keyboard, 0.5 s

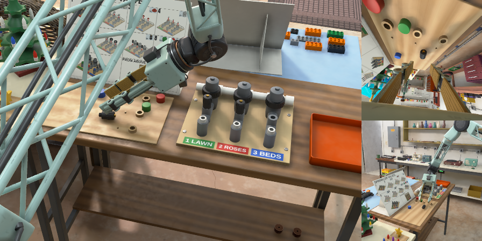R -180 778 1045, -79 61 5, -7 0 -100, 62. Base. Camera 1662, 2 63 77, 100 -3 0

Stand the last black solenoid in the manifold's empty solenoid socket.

> f28 x23
